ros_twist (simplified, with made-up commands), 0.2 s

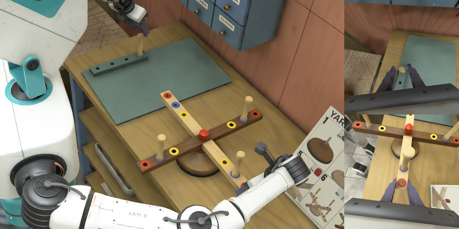R 594 -183 889, -9 45 -89, 98 20 0, 36. L 515 541 950, 42 27 -87, 54 -84 0, 44. Base. Camera 49 -795 2002, 29 62 -73, 93 -36 7

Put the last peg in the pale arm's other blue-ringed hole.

right_twist: {linear: {x: 0.000, y: 0.000, z: 0.000}, angular: {x: 0.00, y: 0.00, z: 0.00}}
right_gripper: {position: 0.000}
left_twist: {linear: {x: 0.000, y: 0.000, z: -0.114}, angular: {x: 0.01, y: -0.03, z: 0.00}}
left_gripper: {position: 0.044}
cmd_vel: {linear: {x: 0.000, y: 0.000}, angular: {z: 0.00}}
